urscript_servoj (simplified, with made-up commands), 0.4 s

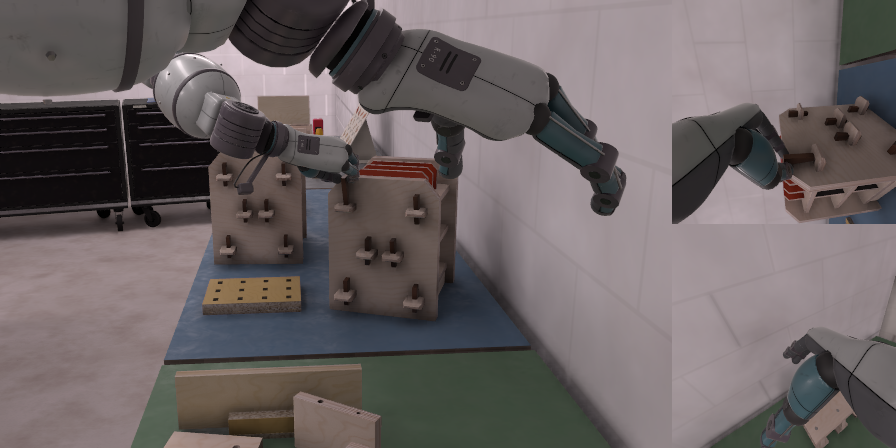R joints 117 61 -105 84 67 -40 97, 905 -433 449, 47 51 -72, 73 -69 -1, 119, tips 21 -14 152, 34 129 154, 9 130 155. L joints 103 50 -108 107 9 -77 41, 811 330 295, 41 77 -50, -91 38 -15, 0, tips 22 -43 153, 24 -73 154, 9 -55 83. Torso joints 542. Base. Camera 704 -1005 565, 7 96 -26, 100 -7 -1
right: servoj([2.0374, 1.0635, -1.8323, 1.4746, 1.1629, -0.6897, 1.6856])
right: rq_move(0)
right: set_thumb([0.021, -0.014, 0.152])
right: set_index([0.034, 0.129, 0.154])
right: set_middle([0.009, 0.130, 0.155])
left: servoj([1.7917, 0.8644, -1.8828, 1.8602, 0.1639, -1.3424, 0.7073])
left: rq_move(255)
left: set_thumb([0.022, -0.043, 0.153])
left: set_index([0.024, -0.073, 0.154])
left: set_middle([0.009, -0.055, 0.083])
set_torso([0.542])
set_base([0.000, 0.000, 0.0000])

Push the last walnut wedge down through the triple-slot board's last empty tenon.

right: servoj([2.0361, 1.0631, -1.8330, 1.4746, 1.1620, -0.6895, 1.6868])
right: set_index([0.034, 0.130, 0.154])
left: servoj([1.8054, 0.8755, -1.8818, 1.8877, 0.1527, -1.3666, 0.6797])
left: set_thumb([0.021, -0.046, 0.153])
left: set_index([0.024, -0.071, 0.155])
left: set_middle([0.009, -0.055, 0.093])
set_base([0.000, 0.000, 0.0001])
